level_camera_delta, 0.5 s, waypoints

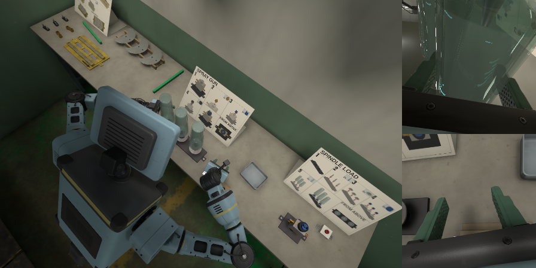R 184 1067 339, 38 72 58, 83 1 -55, 60. L -97 993 603, 94 -19 -28, 29 2 96, 73. Base. Camera 1190, 6 90 44, 100 -7 0

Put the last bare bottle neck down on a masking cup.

R500500500 L500500500500500500521 B499500500
